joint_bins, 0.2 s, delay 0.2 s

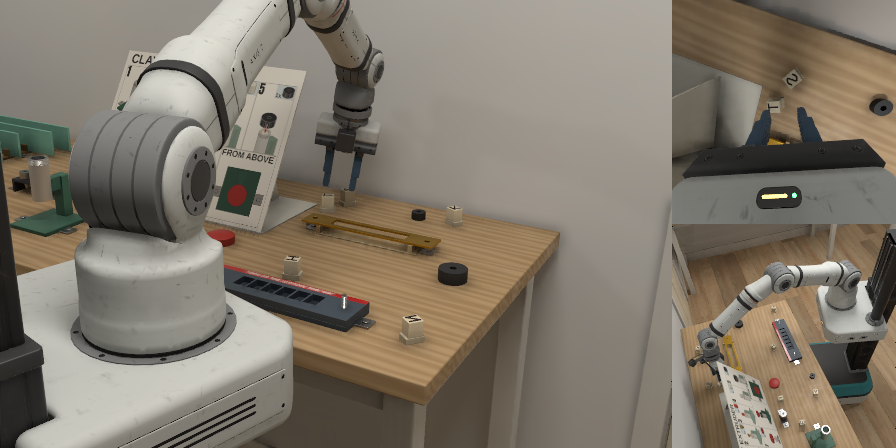R joints -26 61 61 13 53 -19, 693 353 64, 1 20 -98, 62 -77 -15, 38. Torso joints 515. Base. Camera -342 -648 513, 67 65 -35, 70 -71 2

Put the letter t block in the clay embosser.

128 128 128 128 128 128 88 128 128 128 128
